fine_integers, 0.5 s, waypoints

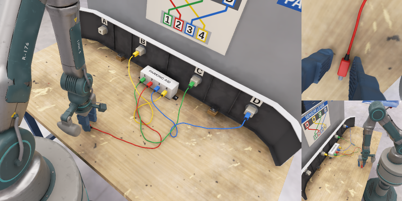R 323 98 840, 0 0 -100, -95 -32 0, 33. Base. Camera 27 -359 1594, 57 35 -75, 60 -80 9
32331,9799,83960,-25477,18320,-49,3266,0,0,0

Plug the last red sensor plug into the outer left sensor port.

32693,9903,83063,-25449,18314,-69,3265,-13,4,2
